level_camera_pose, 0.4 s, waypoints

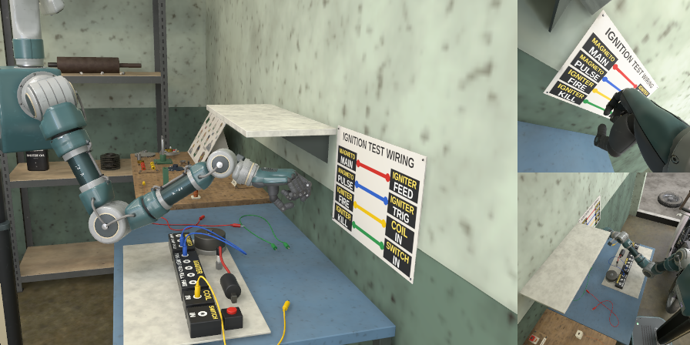R 109 379 1155, 54 84 -8, 83 -55 -7, 9, tips 17 30 106, 18 64 108, 6 43 74, -10 40 66, -22 39 60. Base. Camera 584, 0 25 97, 100 -2 0
R527595539554584492583445493009t500500500i500500500m500500500r500500500l500500500 B500500500

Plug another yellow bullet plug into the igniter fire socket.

R521621514531593520594474476008t500501500
